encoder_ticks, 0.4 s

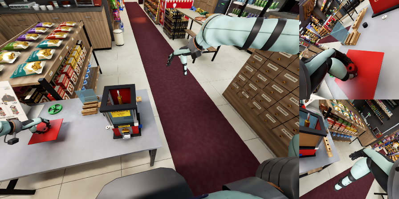R joints 101 82 -88 109 111 -58 36, 510 -231 382, 0 0 -100, 87 50 0, 81, tips 13 -10 103, 18 89 104, 3 90 105. L joints 47 78 -75 69 148 -35 -53, 493 483 92, 0 -1 -100, -86 51 0, 20, tips 13 -22 104, 18 -54 105, 4 -55 105. Torso joints 301. Base. Head -12 45. Camera 108 -15 667, 64 -15 -75, -21 -98 2
3198,2985,1045,3283,3311,1391,2455,81,13,-10,103,18,89,104,3,90,105,2583,2937,1199,2835,3727,1648,1440,20,13,-22,104,18,-54,105,4,-55,105,301,0,0,2048,1912,2561

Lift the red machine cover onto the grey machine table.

3196,2985,1045,3283,3309,1393,2455,81,13,-10,103,18,89,104,3,90,105,2471,2841,1352,2693,3700,1579,1381,5,15,-41,98,17,-42,101,4,-49,102,302,0,0,2048,1914,2561
